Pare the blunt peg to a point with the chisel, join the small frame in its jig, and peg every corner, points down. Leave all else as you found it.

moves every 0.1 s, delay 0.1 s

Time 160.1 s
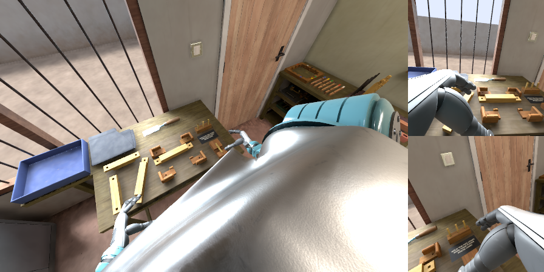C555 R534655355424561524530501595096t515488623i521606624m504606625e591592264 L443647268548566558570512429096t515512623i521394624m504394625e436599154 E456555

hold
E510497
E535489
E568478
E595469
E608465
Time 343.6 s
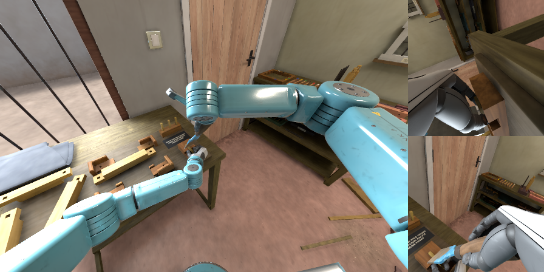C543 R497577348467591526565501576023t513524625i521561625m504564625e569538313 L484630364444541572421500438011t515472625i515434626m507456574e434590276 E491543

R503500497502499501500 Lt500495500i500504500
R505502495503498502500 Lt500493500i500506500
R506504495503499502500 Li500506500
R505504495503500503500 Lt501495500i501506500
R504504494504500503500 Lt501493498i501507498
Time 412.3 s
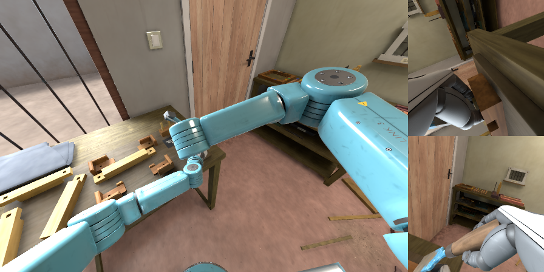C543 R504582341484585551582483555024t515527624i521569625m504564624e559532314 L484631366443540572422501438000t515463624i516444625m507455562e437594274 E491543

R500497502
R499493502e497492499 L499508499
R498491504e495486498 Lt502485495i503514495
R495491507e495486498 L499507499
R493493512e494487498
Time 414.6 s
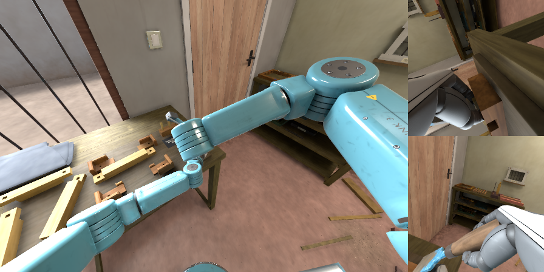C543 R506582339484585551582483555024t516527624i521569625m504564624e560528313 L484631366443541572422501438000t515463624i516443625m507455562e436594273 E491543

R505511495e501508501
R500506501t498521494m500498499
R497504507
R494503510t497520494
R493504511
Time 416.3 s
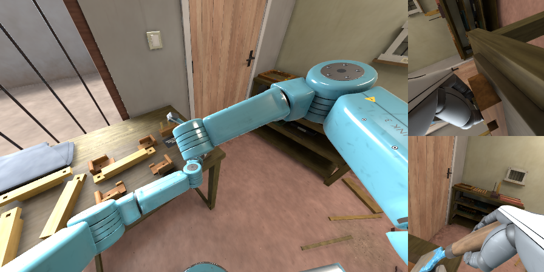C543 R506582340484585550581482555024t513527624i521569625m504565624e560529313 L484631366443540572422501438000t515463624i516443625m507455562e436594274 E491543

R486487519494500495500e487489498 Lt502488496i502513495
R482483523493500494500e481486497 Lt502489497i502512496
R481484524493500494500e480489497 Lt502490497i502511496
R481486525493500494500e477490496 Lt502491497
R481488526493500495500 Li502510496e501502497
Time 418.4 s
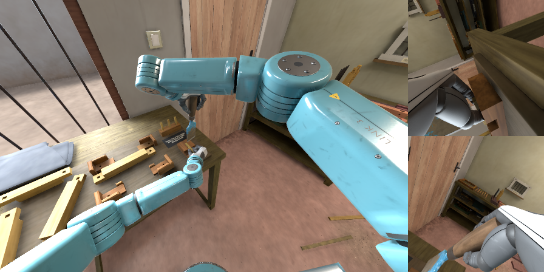C543 R488569363501595530578481559024t513527624i521569625m504565624e536525309 L484631366443540572422501438000t515463624i517444625m507455562e437594273 E491543

R500506499
R502506499501500501500 Lt502488496i502513495
R504507495502500502500
R509511489504500503500
R512514485506499504500 Lt502489496i502512495
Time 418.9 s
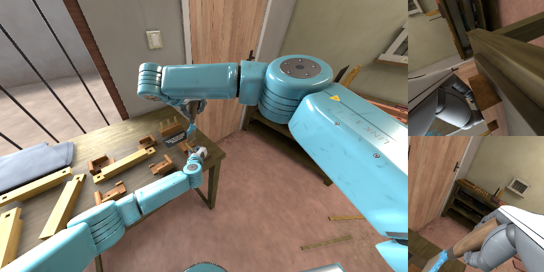C543 R489571361499595531579481559024t513527624i521569625m504565624e539526310 L484631366443540572422501438000t515463624i517443625m507455562e437594273 E491543

R514516483506499505500e524505506
R515518483506500505500e522507505
R515521482506500505500e519508504 Lt502487496i502514495
R515523481505500505500 Lt502485495i502516494
R515525481505500505500t501520494m500498500 Li503517493
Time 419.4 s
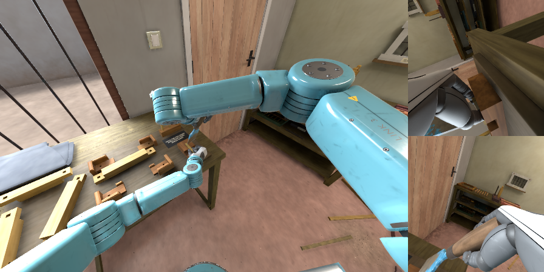C543 R496576352490589544580481557024t515527624i521569625m504564623e551528313 L484631366443540572422501438000t515463624i516443625m507455562e437594273 E491543

R514525483505500504500
R508521491 Lt503486495i503516494
R501517500
R497515505 Lt502487495i502515494
R496516507t501520494m501497499
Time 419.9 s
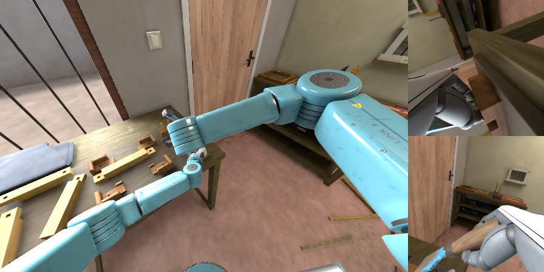C543 R501582345483583553582482555024t516527624i521569625m504564624e557533314 L483631366443540572422501438000t515463624i516443625m507455562e436594273 E491543

Lt502488496i503515494
Lt502489496
hold
Lt502488496
hold
R497518505497500497500
R499523502498500498500
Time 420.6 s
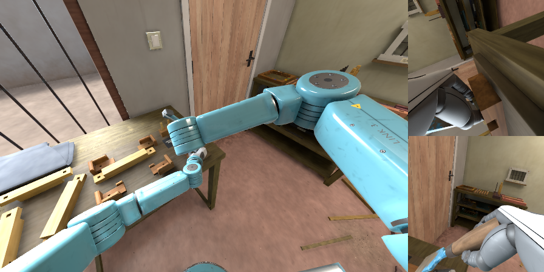C543 R501582346483583553582482554024t517527624i521569625m504563624e557533314 L483631367443540572422501438000t515463624i516443625m507455562e436594274 E491543

R501528499
R503530498497499498500
R504532497497499498500
R504534497497500498500e499514501
R503534498496500497500e497516500
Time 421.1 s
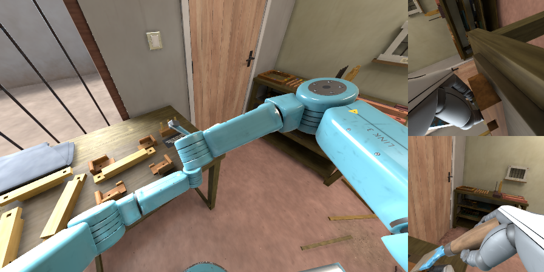C543 R504587342479579557582483554023t520527624i522569625m505562623e560537315 L483631367443540572422501437000t515462624i516443625m507455562e436594274 E491543

R501532501496500496500e498520500
R499528504t498521494i499484496m500498500e497520500
Ri500486496m500497500
R501501499t501510497i500491498m500497500 Lt502485495
Rt501507498m500497500
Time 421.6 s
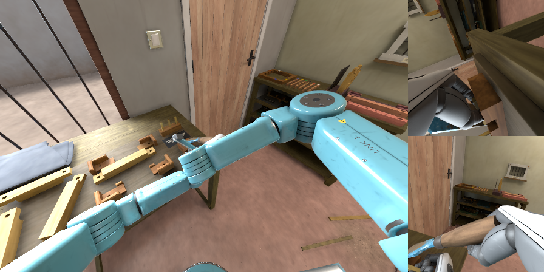C543 R506596339481581556582482554000t516544620i521555622m505559623e560544314 L484630366443540572422501438000t515463624i516444625m507455562e436594273 E491543

R500500500499500500500i500493498m500497499 Li502515494
Rt501508497i500492497m500496499
R500501501t501509497 Lt502489496i502511496
R500501501i499492497 L499506499t501496499i501504499
Ri499491497m500498500 L499504500t500501500i500499500
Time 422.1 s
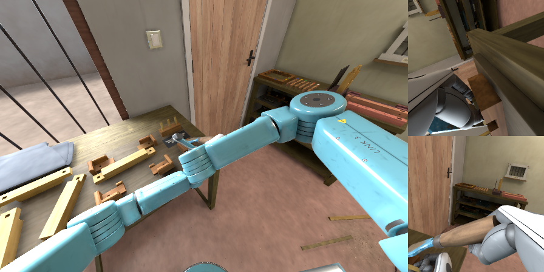C543 R506596339481581555582482554000t515546620i521555623m505554622e561544314 L484631366443540572422501438000t514463624i516443625m507455562e437594273 E491543

Rt502509496 L500504500i500499500
Rm500497500 Lt500502500i500498500
Rt502510496i499490496 L500502499t500502500i500498500
L501498498t500506500i499493500m500500502
Rm500498499 L503493497501500502500t501513500i500486500
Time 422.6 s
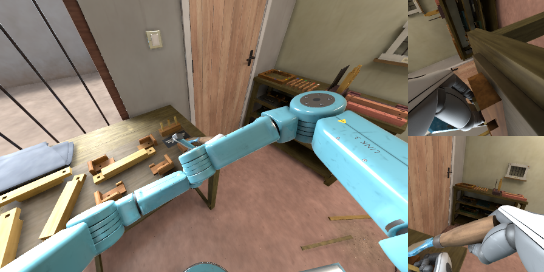C543 R506596339481582555582483554000t515546620i520554623m505553623e561544313 L484630365443541571422500438003t514466624i516441625m507455562e436594273 E491543

Rt502511496 L506488495503500503500t501516500i500479499m500501507
Ri500490496m500498499 L509487490507500506500t501513500i500485500m500503506
L512489486510500508500i499494500m500501508
Ri500489496m500497499 L515491484513500510500i500500501
L516492483515500512500m499499504
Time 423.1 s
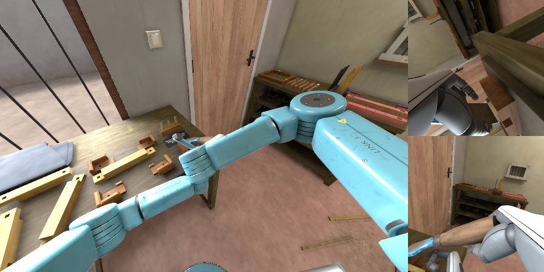C543 R506596339481582555582483554000t515546621i520554624m505553623e561544313 L488624361440527575422500438028t515483624i515421625m507457571e437595271 E491543

Rt503512495 L515493483516501513500i500501500
L514493484516501512500
Ri500489496 L511493487516502512500
Rm500497499 L509493489516504511500
L507494491516505511500
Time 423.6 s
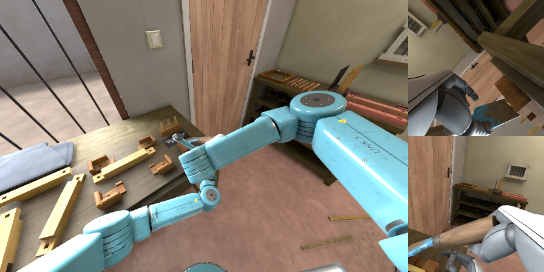C543 R506596339481582555582483554000t515546621i521554624m504552623e561544313 L495619353440491580420500440029t515483624i515423625m506456574e444598268 E491543

Ri498489495 L506494493516505511500
Rt502513495m500497499 L505494494515505511500
Ri499488495 L505495494514505510500e503501497
L504496495512504508500e503503495
Ri499488495 L503497496509503506500e503502496
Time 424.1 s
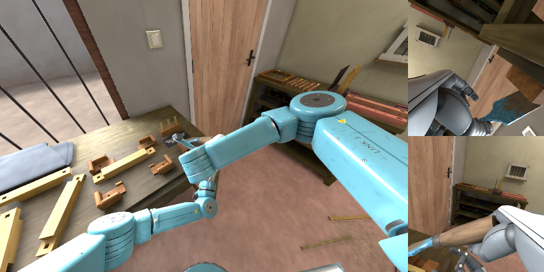C543 R506596339481582555582483554000t515546622i522553624m504551623e561544313 L499614349452460578415500448029t515483624i515423625m506456574e445598268 E491543

Rm500496498
hold
Rt503513494
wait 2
Ri500487495 L499498501t500498500i500502500
L498495502t501492499i501508499m500500498
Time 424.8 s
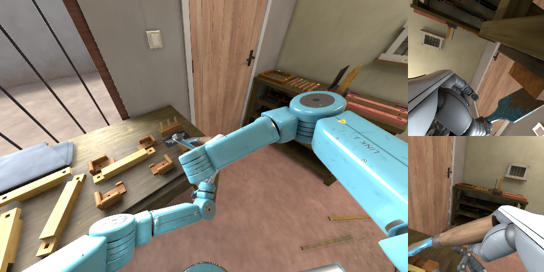C543 R506597339481581555582483554000t514546622i520554624m504551623e561544313 L499614348455453576414500449029t515483624i515423625m506456574e446599267 E491543

L498491503t500498500i500502500m501500500
Rt503514494 L498488504t500492499i501508499m500500498
L498487504t499503501i499497501m500500501
L498487505
L497488505
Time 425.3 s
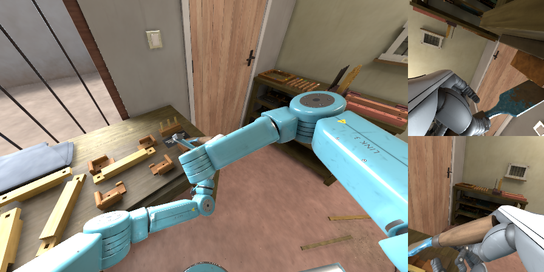C543 R506597339481582555582483554000t515546622i522553625m504551623e561544313 L498608350455454576414500449021t515478624i515427625m506456573e443598268 E491543

L497488504500501500500i500499500
L498490503
L499493503
L500496502
hold
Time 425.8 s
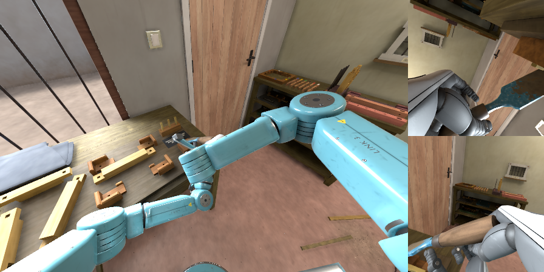C543 R506597339481582555582483554000t515546622i522553625m504551623e561544313 L497603352456453577413500450026t515482625i515425626m506456574e439596270 E491543

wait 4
Rt504514494 L500500499
hold
hold
hold
Ri498487494 Lt500494500i500506500
hold
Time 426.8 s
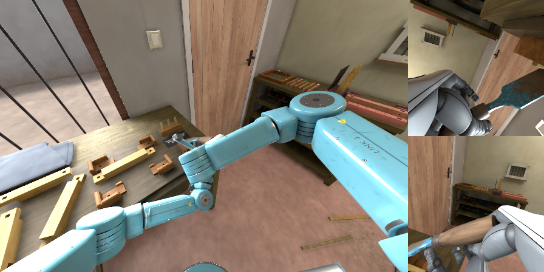C543 R506597339481582555582483554000t515546622i522553625m504551623e561544313 L497603352456453577413500450026t515482625i515425626m506456574e439596270 E491543

Lt500494500i500506500
Lt500495500i500506500
Lt500495500i500506500
Lt500495500i500506500
Lt500501500i500506500
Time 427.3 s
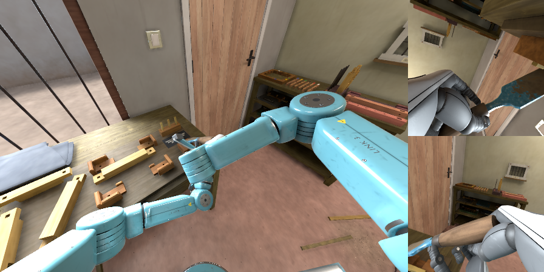C543 R506597339481582555582483554000t515546622i521553625m504551623e561544313 L497603352456453577413500450013t515474625i515435626m506456574e439596270 E491543

Lt500497499i500504499
Lt501490497i501510497m500500498
L500500500t501482495i502515494m500500497
Lt502481495i503517494m500500497
Lm500500497
Lm500500497
Lm500500497
Lm500500497
hold
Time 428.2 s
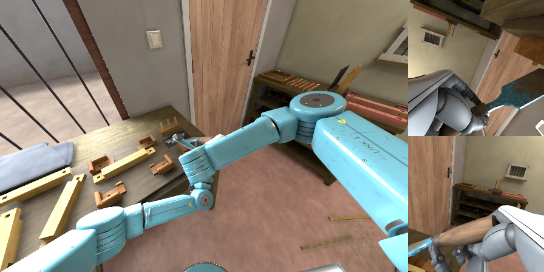C543 R506597339481582555582483554000t515546622i521553625m504551623e561544313 L497603352456453577413500450010t515472624i516437625m506456568e439596270 E491543

Lm500500497
hold
Lm500500497
R500500500t503511495i499490496m501497499
R501501500t501504499i500497499m500499500
R502501499499500500500t500499500i500501500m500501500 Lm500499499
Rt500499500i500501500
R501500499t500498500i500501500m500502500
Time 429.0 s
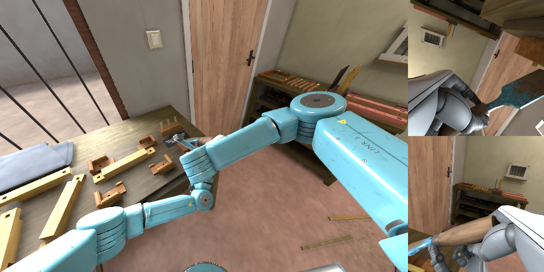C543 R506597339481582554582483555000t515545622i522555625m504552624e561544313 L497603352456454577413500450011t515472624i516437625m506455563e439596270 E491543

Rt500498500i500502500m500503500
Rt500493500i500505499m500507500
Rt500483501i500511500m500513501
Rt501479502i500516500m500516501
Rt500481502i500516501m500517501
Rt500488501
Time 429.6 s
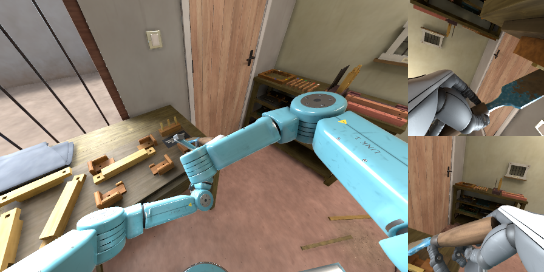C543 R506597339481582554582483554020t515530623i522566625m504565624e561544313 L497603352456454577413500450011t516472624i516437625m506455563e439596270 E491543

hold
hold
hold
hold
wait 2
R498497502502499501500
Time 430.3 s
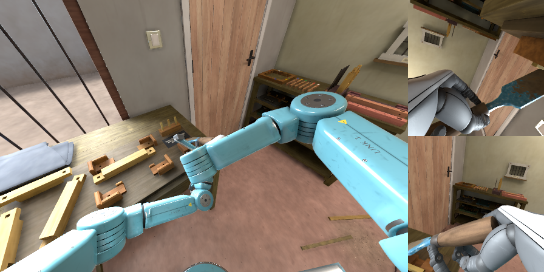C543 R506597339481582554582483555043t515518624i522576626m504576625e561544313 L497603352456453577413500450011t516472624i516437625m506455563e439596270 E491543

R496495504503499503500
R495494505503500504500e503504500
R496494505504500504500e502507499
R496495505504500504500e501507499
R495495504504500504500e501504500
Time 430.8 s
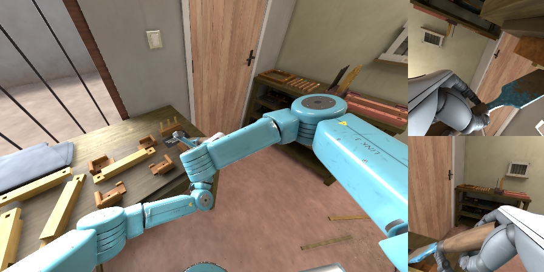C543 R504594341476578558583484554043t515518624i522576626m504576625e562545313 L497603352456453577413500450011t516472624i516437625m506455563e439597270 E491543

R496497503503499503500e501504500
R497498503502499502500
R497499504501499502500
R497499504501499502500
R498499503
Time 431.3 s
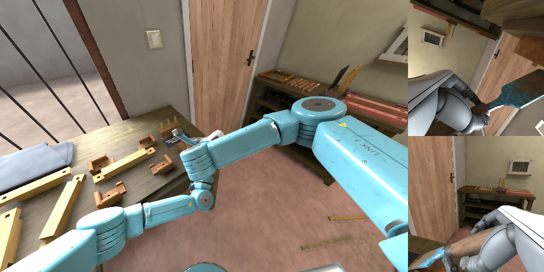C543 R502593343472574561583486555043t515518624i522576626m504576625e562547313 L497603352456454577413500450011t516472624i516437625m506455563e439596270 E491543

hold
R500500500
Lt500482494
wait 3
R500499499
hold
hold
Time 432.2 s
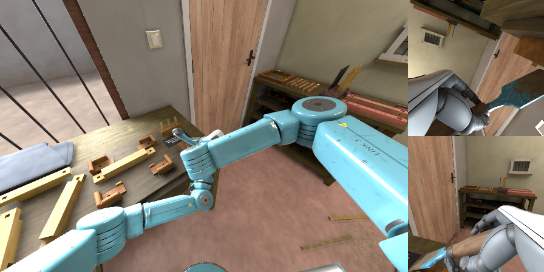C543 R502593344471574561582487555043t515518624i522576626m504576625e563547313 L497603352456454577413500450011t516472624i516437625m506455563e439596270 E491543

hold
R500501501500500501500
R500501502500500503500
R500501502500499503500
R499501502500499503500
R499502502500499503500
R499502502
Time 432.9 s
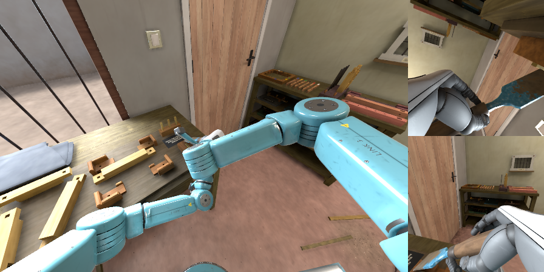C543 R502593344468573561582490556043t515518624i522576626m504576625e564547313 L497603352456454577413500450011t516472624i516437625m506455563e439596270 E491543

hold
R499501501500500501500
hold
hold
R500501500t501503500i500497500m500498500
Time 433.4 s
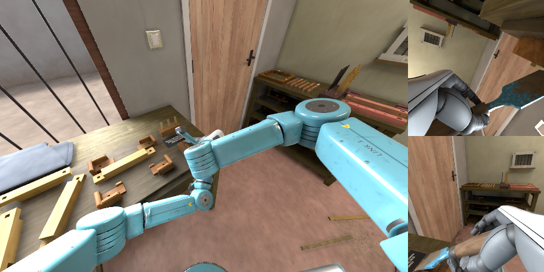C543 R501593345466572561583492556043t515518624i522576626m504576625e565547313 L497603352456454577414500450011t516472624i516437625m506455563e439596270 E491543

Rt501505500i500494500m500496500
Rt500505500m500496500
Rt500504500i500494500m500496500
Rt500504500i500494500m500496500
Rt500499500i500494500m500496500
Ri500494500m500496501
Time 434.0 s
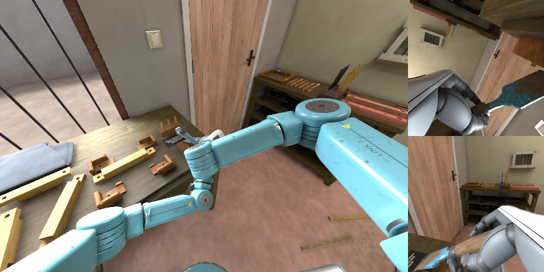C543 R501593345466572561582492556031t515523624i522568626m504571625e565548313 L497603352456454577414500450011t516472624i516437625m506455563e439596270 E491543

Ri500499500m500496501
Rm500495500
Rm500497499
Rt501509499i499492498m500497499
Rt501517496i499487496m500495497
Rt502523494i499483495m501492497
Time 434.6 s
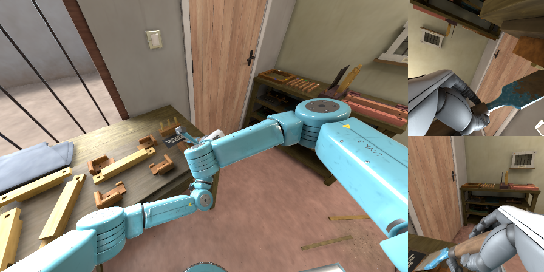C543 R502593345466572561583492556027t515523624i521564626m504566626e565548313 L497603352456454577414500450011t516472624i516437625m506455563e439596270 E491543

hold
Ri499484495m501492497
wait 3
R499498500 L501496500
R499495500 L501493499
R500492498500499500500 L501490498501499500500
R502491496500498500500 L502488496
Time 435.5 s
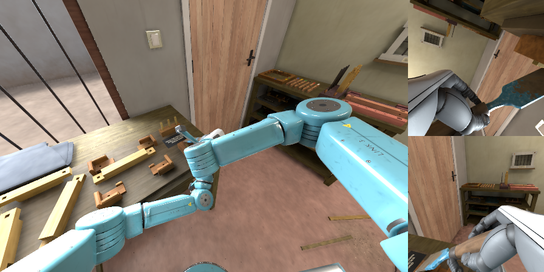C543 R502592345466572561583492556025t515524624i522563626m504565625e565547313 L497602352456454577414500450011t516472624i516437625m506455563e439596270 E491543

R505494492500497500500 L505490492500497500500t499483495i502517494
R507497489500495501500 L507493489500496500500
R508500486500494501500 L508495486500495500500
R509501485500494500500 L509497485501495500500
R508503486500495500500 L508499486501495500500
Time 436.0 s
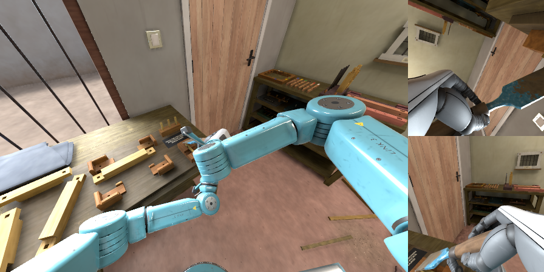C543 R505589340462572558578492561025t515524624i522563626m504565625e570545312 L500599346451454574417500444011t516472624i516437625m506455563e441598268 E491543

R506505489500496500500 L507501489500496500500
R503508493 L504504493
R501509497 L501505498
R499507500 L500503500
R499504500500499501500
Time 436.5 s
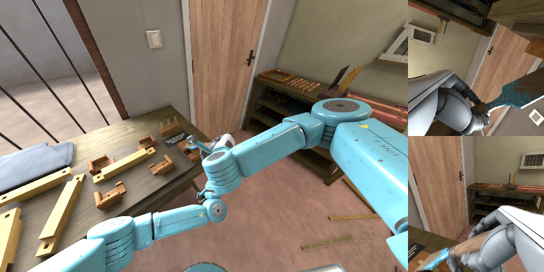C543 R507591336460572556576492565025t516524624i522563626m504565625e574547312 L502601342447454571420500440011t516472624i516437625m506455563e446600266 E491543

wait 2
L500499500
L501500499t499491498i501509498
Lt501500500i500501500
R499502500 Lt500501500i500499500
L500500500t500501500i500498500
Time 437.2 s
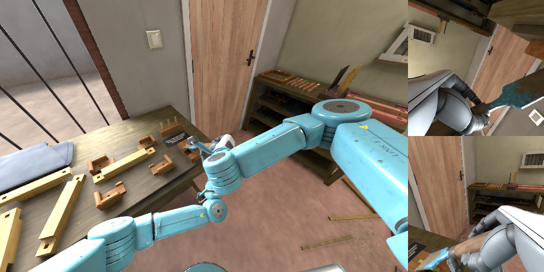C543 R507592336459572556576492565025t515524624i522563626m504565625e574547312 L502602342447453571420500440012t516473624i516437626m506455563e446600266 E491543

R499501500 Lt499501500i500498500
Rt501519495i498487495m500493498 Lt499502500i500497500
Rt501515496i499489496m500495498 Lt498503500i500496500
Lt498503499
Lm500500501
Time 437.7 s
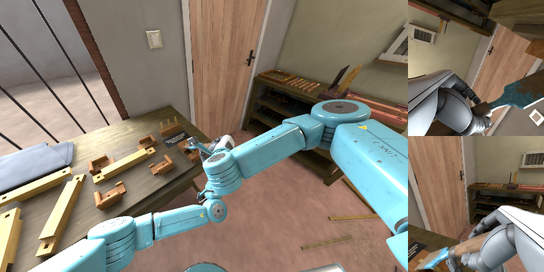C543 R507592336459572556575492565026t515523624i521563625m504565625e574548312 L502601342447453571420500441018t516477625i516433626m506455563e446600266 E491543

Lt500499500i500498500m500501505
Lm500502507
Li499499500m500501508
L500502499m500500506
L501505499m500500502
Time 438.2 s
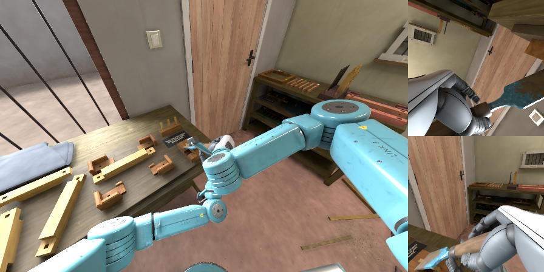C543 R507592336459572556575492565026t515523624i522562625m504565625e574548312 L502602342447453571420500440018t516477624i516430626m506457570e446600266 E491543

R499497502499500498500 L502510498m500500502
R496492505498501496500 L502515497
R492486509495501494500t502517496 L500517499497499498500
R488481514491500492500 L497517504493499495500
R486478519488500491500t503520495i499488496m500494498e486476503 L493515509489499492500
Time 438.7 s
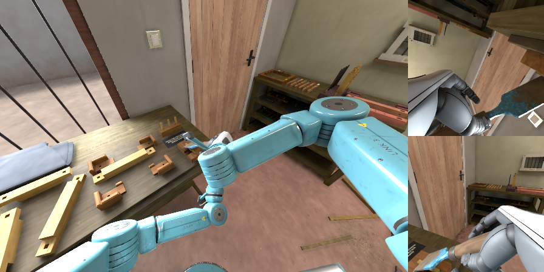C543 R505589338463576554576490565026t515523624i522562625m504565625e572545312 L502607342447455571420500440018t516477624i515430626m506457573e449601264 E491543

R483476522488500490500t503522494i498486495m500493498 L490513513487500489500t499500500
R481476523487500489500t503523494 L487512516485500488500e490498503
R480478524487500489500 L487511517484499488500m500500501e488494509
R480481525487500490500e468474498 L487510517484499488500e488492512
R481484524488500491500e467476496 L487511516484499488500e487492511
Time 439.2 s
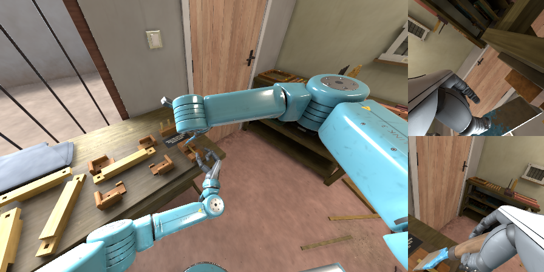C543 R497579348478591535574492567025t515523624i521562625m504565625e561534313 L497616349440483578421500439018t515477624i515430626m506457574e446600265 E491543

R483486522490500492500e468484495 L486511517484499487500e487490512
R486489519492500493500e470492495 L486511518484499487500e487491511
R489492516494500495500 L486511520484500488500
R492495512496500496500 L484512521484500488500
R495496507498500497500 L484512519486500489500
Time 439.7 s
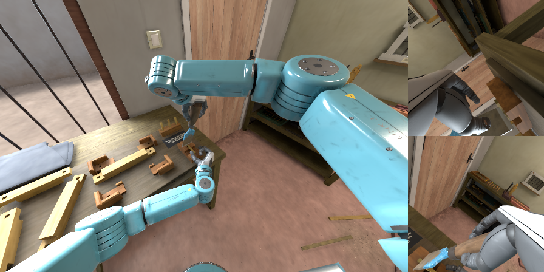C543 R489573358491598517573494568025t516523624i521562625m504565625e544526311 L490623358439520577422500438018t515477624i515430626m506457574e439596271 E491543

R498498503499500499500 L486513516489500491500
R500499501 L491513511493500494500
L496511506
R500499500 L499508502499500499500
Rt501523493 L499504500
